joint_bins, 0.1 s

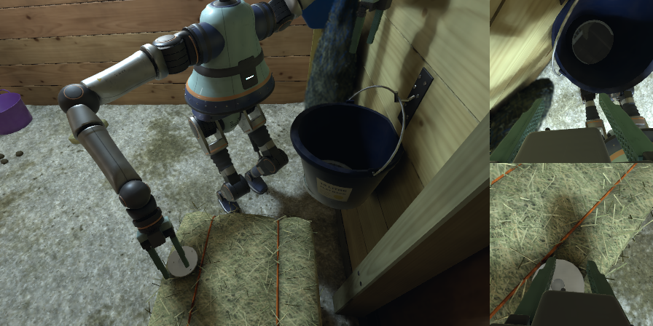R joints 92 83 -122 87 -102 28 -158, 477 -550 765, 55 -9 -83, -15 -99 0, 45. L joints 138 47 -115 97 123 -98 46, 407 244 1079, 0 0 -100, 0 -100 0, 80. Torso joints 274. Camera 783 -495 1396, -56 37 -74, 62 78 -8

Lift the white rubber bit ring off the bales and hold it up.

127 137 129 136 122 129 129 143 128 128 128 128 128 128 128 255 128
